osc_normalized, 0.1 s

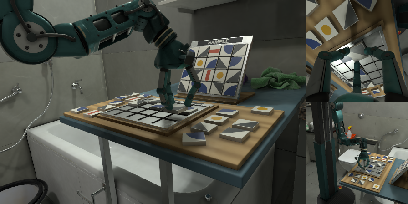R 447 -85 68, 3 0 -100, -62 79 -1, 42, tips 0 -29 153, 25 15 152, -26 15 153. Base. Camera 43 -473 211, 62 75 -24, 75 -65 -8

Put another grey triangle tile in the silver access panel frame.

[-0.001, 0.004, -0.030, 0.002, 0.005, 0.000, 0.62, 0.000, 0.000, 0.000, 0.000, 0.000, 0.000, 0.000, 0.000, 0.000, 0.000, 0.000, 0.000]
